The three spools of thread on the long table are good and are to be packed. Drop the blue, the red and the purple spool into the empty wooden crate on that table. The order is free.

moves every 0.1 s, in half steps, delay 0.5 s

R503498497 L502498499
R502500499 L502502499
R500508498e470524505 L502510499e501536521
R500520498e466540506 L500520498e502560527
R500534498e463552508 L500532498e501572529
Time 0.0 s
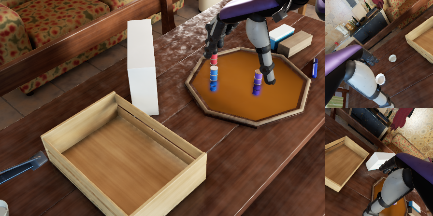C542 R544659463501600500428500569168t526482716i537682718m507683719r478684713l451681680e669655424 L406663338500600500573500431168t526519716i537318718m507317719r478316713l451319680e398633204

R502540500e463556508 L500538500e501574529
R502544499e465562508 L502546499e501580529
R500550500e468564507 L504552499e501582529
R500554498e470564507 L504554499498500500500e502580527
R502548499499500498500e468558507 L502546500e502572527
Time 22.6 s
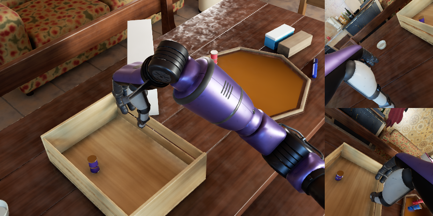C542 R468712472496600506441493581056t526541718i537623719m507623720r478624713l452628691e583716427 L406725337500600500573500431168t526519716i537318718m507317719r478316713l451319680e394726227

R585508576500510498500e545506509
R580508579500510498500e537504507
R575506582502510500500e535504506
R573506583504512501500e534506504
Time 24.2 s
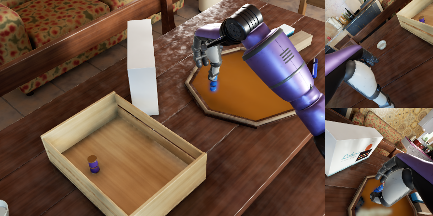C542 R531720543496599509463490592056t526541718i537623719m507623720r478624713l452628691e624717436 L406725337500600500573500431168t526519716i537318718m507317719r478316713l451319680e394726227

R510520519e500522500
hold
hold
R501496496
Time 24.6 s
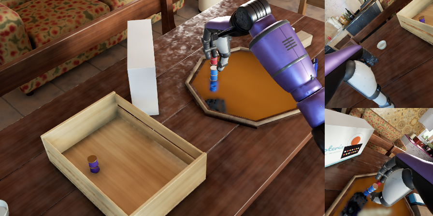C542 R542725562495600508463491593056t526541718i537623719m507623720r478624713l452628691e621711437 L406725337500600500573500431168t526519716i537318718m507317719r478316713l451319680e394726227

R500502500t500505500i500496500m500495500r500496500l500496500
R496512509t501503500i500499500m500499500l500495500
R491522520t501508499i500497499m500498499
R488538526t500501500i500499500m500499500
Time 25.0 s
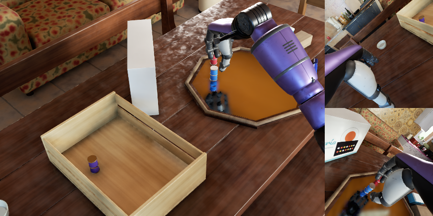C542 R544729566495599512465487593056t526541718i537623719m507623720r478624713l452628691e624713437 L406725337500600500573500431168t526519716i537318718m507317719r478316713l451319680e394726227

R490554526504500501500t500505499i500497499m500497499
R494558515t500498500i500499500m500498500
R499554504t500501500m499500500r500496500l500496500
R502540499t500504499i500499500m500499500
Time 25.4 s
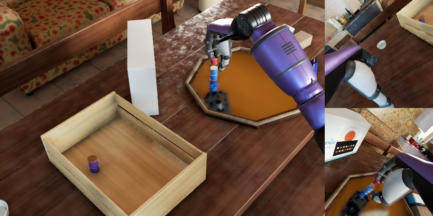C542 R543730568496599513465486593050t526544718i537621719m507621720r479620713l452624691e623714437 L406725337500600500573500431168t526519716i537318718m507317719r478316713l451319680e394726227

R502530499t500502501i500497501m500496501r500494500l500495500
R502518499t500502501m500496500r500494500l500494500
Rt500501501i500496500m500495500r500494500l500494500
Rt500504500i500494500m500494500r500494500l500494500
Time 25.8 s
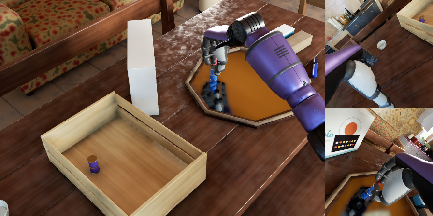C542 R541742573496599512465487593045t527547717i537619719m507619719r479620713l452623691e619714436 L406726338500600500573500431168t526519716i537318718m507317719r478316713l451319680e394726227

Rt500505500r500494500l500494500
R501498496t499505500i500495500m500495500r500494500l500494500
Rt499504500i500494500m500494500r500494500l500494500
Rt500505500i500494500m500494500r500494500l500494500
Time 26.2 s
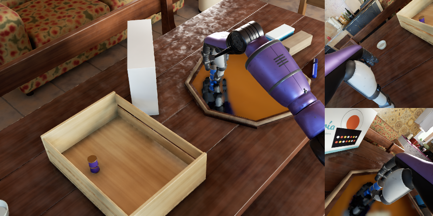C542 R541748573495599514465485593039t527550718i537616720m507615719r479612713l452615691e622721436 L406725338500600500573500431168t526519716i537318718m507317719r478316713l451319680e394726227

Rt500505500i500494500m500494500r500494500l500494500
Rt500500499i500500499m500494500r500494499l500494500
Rt500499499m500494499r500494499l500494500
Rt501506499i500495499m500499499r499500500l501500500
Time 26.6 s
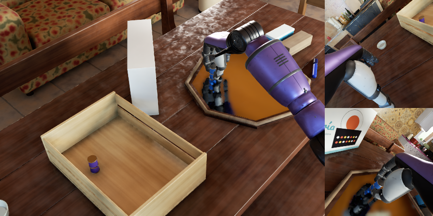C542 R541748573495599514465485593027t526555718i537609720m507608719r479604713l451608691e621721436 L406725337500600500573500431168t526519716i537318718m507317719r478316713l451319680e394726227

Rt501513498i500493499r500502500
Rt501515497i500492499m500500499
Rt501512497i499492498m500498499
R503490497m500497499
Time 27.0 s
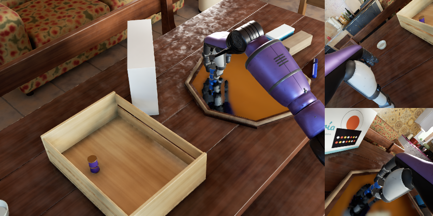C542 R541748573495599514465485593022t526556718i537607720m507601720r479596713l451600691e621721436 L406725337500600500573500431168t526519716i537318718m507317719r478316713l451319680e394726227

R503480497i499491497
R501464496t502512497
R501452496i499490497
R501442496t502513497
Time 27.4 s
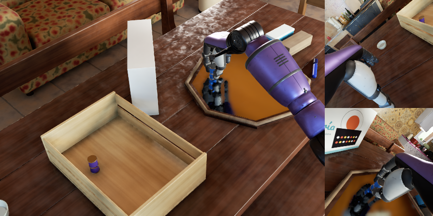C542 R541748573495599514465485593019t526558718i538606720m507602719r478597713l452600691e621721436 L406725337500600500573500431168t526519716i537318718m507317719r478316713l451319680e394726227

R501442496
R501448496t502515496i499489497m501497499
R503460497
R503478497
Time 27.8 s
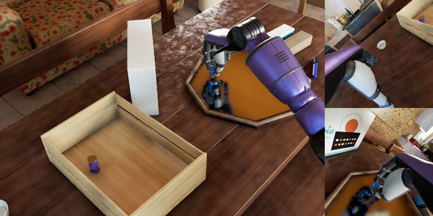C542 R541743573495599514465485593019t526558718i537606720m507601719r478597713l452600691e621719436 L406725338500600500573500431168t526519716i537318718m507317719r478316713l451319680e394726227

hold
hold
hold
hold
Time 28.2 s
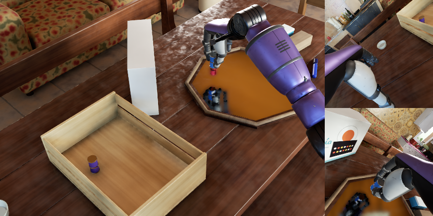C542 R541732573495599513465486593019t526558718i537606720m507601719r478597713l452600691e617711436 L406725337500600500573500431168t526519716i537318718m507317719r478316713l451319680e394726227

hold
R496482483
R488468466
R477458441e492502498
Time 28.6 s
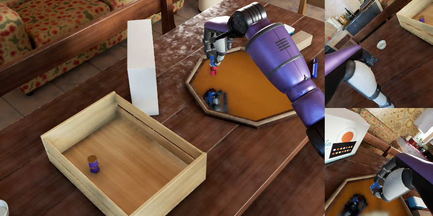C542 R541730573495599514465485593019t526558718i537606720m507601719r478597713l452600691e617709436 L406726338500600500573500431168t526519716i537318718m507317719r478316713l451319680e394726227

R468462418
R463472405496496499500
R460478402492492498500
R460482402490490498500
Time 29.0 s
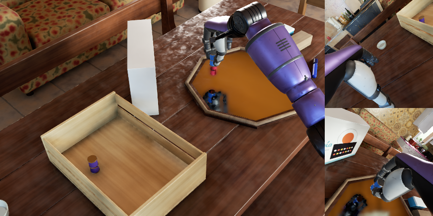C542 R540728571495599514465485593019t526558718i537606720m507601719r478597713l452601691e617710436 L406725338500600500573500431168t526519716i537318718m507317719r478316713l451319680e394726227

R460482402490490498500
R458484401488490497500e468498496
R456486401488490497500
R453486402490490498500
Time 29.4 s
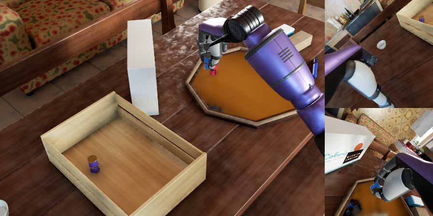C542 R532721554494598518465481592019t526558718i537606720m507601719r478597713l452601691e624717437 L406725337500600499573500431168t526519716i537318718m507317719r478316713l451319680e394726227

R447484403490488498500
R442486408491488496500
R436484409493488496500
R431484411492488498500e434490492
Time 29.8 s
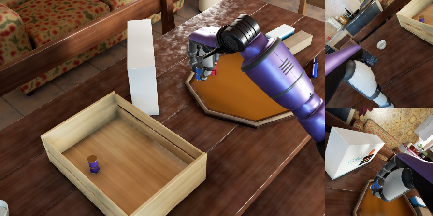C542 R523718532494598517460482590019t526558718i537606720m507601719r478597713l452601691e627722436 L406725337500600499573500431168t526519716i537318718m507317719r478316713l451319680e394726227

R428484415494488499500e432488492
R424484422495488497500
R418484423494488499500
R412484428496488499500
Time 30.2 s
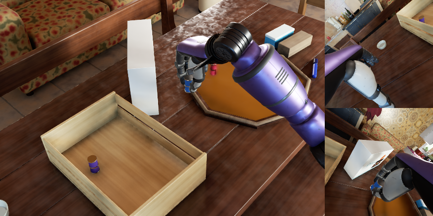C542 R511716512493599515454483587019t526558718i537606720m507601719r478597713l452601691e622724436 L406725337500600500573500431168t526519716i537318718m507317719r478316713l451319680e394726227

R413484432498490500500
R410484437500490502500
R407488441500490502500e424486476
R409498443500490502500t503514496i499488496m500498499
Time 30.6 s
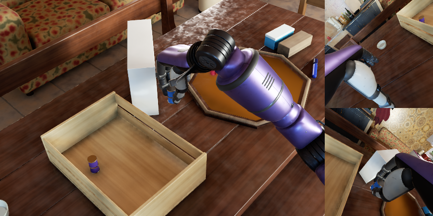C542 R495713495493599512447486583019t526558718i537606720m507601719r478597713l452601691e611722435 L406725337500600500573500431168t526519716i537318718m507317719r478316713l451319680e394726227

R409508443501490502500
R411526444503492503500
R416542445503494505500
R427562452501494504500
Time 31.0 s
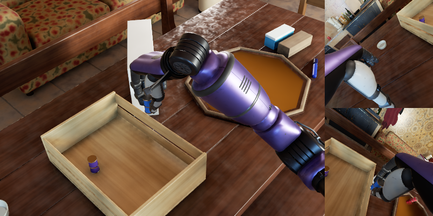C542 R475710481494599510440488579019t526558718i537606720m507601719r478597713l452601691e594718431 L406725337500600500573500431168t526519716i537318718m507317719r478316713l451319680e394726227

R438576458501494504500
R451588466501496504500e484560482
R462596470e493564486
R476590480e501564488
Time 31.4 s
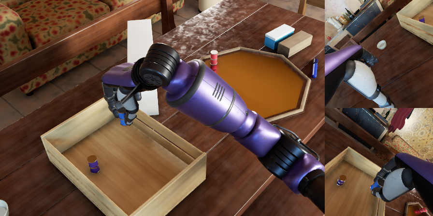C542 R455714469495599509435490576019t526558718i537606720m507601719r478597713l452601691e580715425 L406725337500600500573500431168t526519716i537318718m507317719r478316713l451319680e394726227

R487580487
R494560492
R498542493t502511497i500491497
R501520496t501504499i500497499m500499500
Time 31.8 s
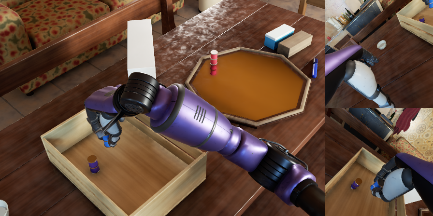C542 R442730461494599509433489573019t526558718i537606720m507601719r478597713l452601691e573724421 L406725337500600500573500431168t526519716i537318718m507317719r478316713l451319680e394726227

R502506499t500499500i500501500m500501500r500501500l500501500
Rt500498500i499502500m500503500r500503500l500503500
R500500498t500497500i499503500m500504500r500504500l500504500
Rt500496500i500504500m500505500r500505500l500505500
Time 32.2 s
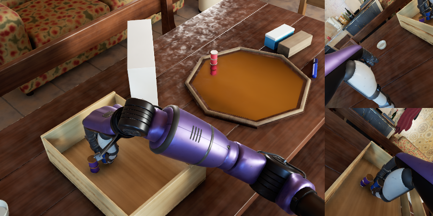C542 R438746458492599509433488573019t526558718i537606720m507601719r478597713l452601691e574734419 L406725337500600500573500431168t526519716i537318718m507317719r478316713l451319680e394726227

Rt500493500i500508500m500510500r500513500l501512500
Rt500495500i500504500r500513500l500512500
R502496499t500498500l499509500
hold
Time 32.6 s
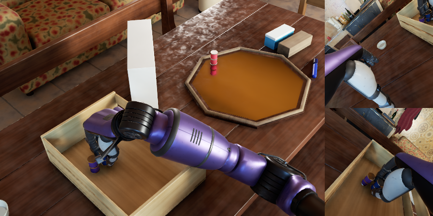C542 R438748458492599509433488573023t526556718i537608720m507603719r478599713l452603691e575736419 L406725337500600500573500431168t526519716i537318718m507317719r478316713l451319680e394726227

hold
hold
R504478501t501494500i500506500m500507500r500507500l500507500
R507458504t501491500i500509500m500510500r500510500l500510500
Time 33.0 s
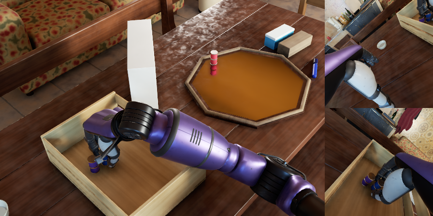C542 R438748458492599509433488573038t526549718i536614720m507613719r478613712l453616691e575737419 L406725337500600500573500431168t526519716i537318718m507317719r478316713l451319680e394726227

R510428509
R516412512
R522400518502502500500e487442503
R530398520504504501500e494442507
R541400528505504503500
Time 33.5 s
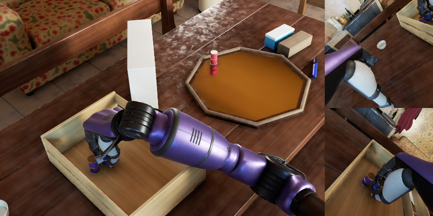C542 R438747458492599509433488573041t526548718i536615720m507615719r478616713l452620692e574736419 L406725338500600500573500431168t526519716i537318718m507317719r478316713l451319680e394726227

R549410534503506503500
R558420541503506503500
R568430543505506503500
R579446550507508504500
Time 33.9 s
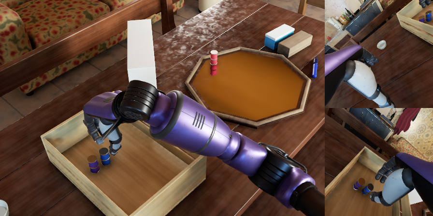C542 R441730461492599509433488574056t527541718i536623720m507623719r478624713l452627691e573726421 L406725337500600500573500431168t526519716i537318718m507317719r478316713l451319680e394726227

R585464555505508503500e550498522
R589482558503508503500e558508522
R593494559504510501500e561516521
R591508557506510501500
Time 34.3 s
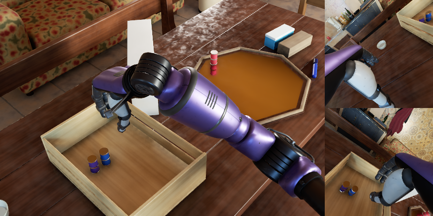C542 R451711469491599513437484576056t527541718i536623720m507624719r478624713l452627691e577716424 L406725337500600500573500431168t526519716i537318718m507317719r478316713l451319680e394726227

R589516558506510501500
R588520562506510501500
R587516564503510503500
R583518567503510503500
